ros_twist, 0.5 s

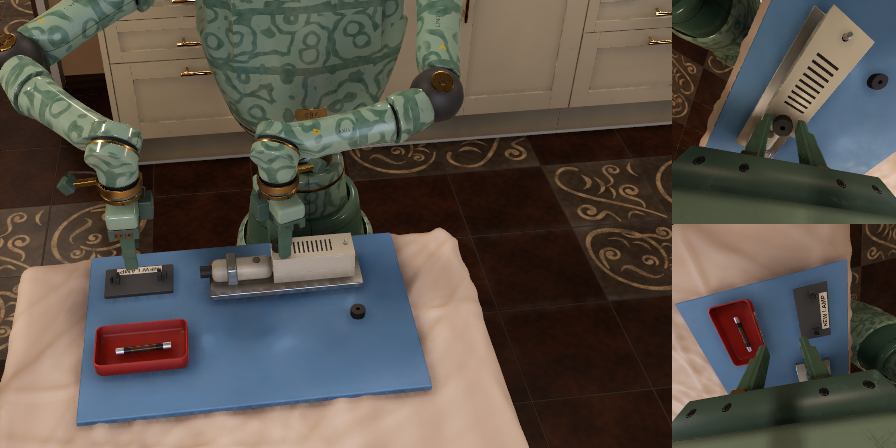R 456 -337 918, 0 -1 -100, -100 1 0, 42. L 413 -91 868, -2 -2 -100, 95 32 -2, 33. Base. Camera 1635 -178 1949, -75 11 -65, 15 99 0

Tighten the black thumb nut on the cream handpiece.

right_twist: {linear: {x: 0.000, y: 0.000, z: 0.000}, angular: {x: 0.00, y: 0.00, z: 0.00}}
right_gripper: {position: 0.043}
left_twist: {linear: {x: -0.001, y: 0.000, z: 0.001}, angular: {x: 0.04, y: 0.04, z: 2.19}}
left_gripper: {position: 0.033}
cmd_vel: {linear: {x: 0.000, y: 0.000}, angular: {z: 0.000}}
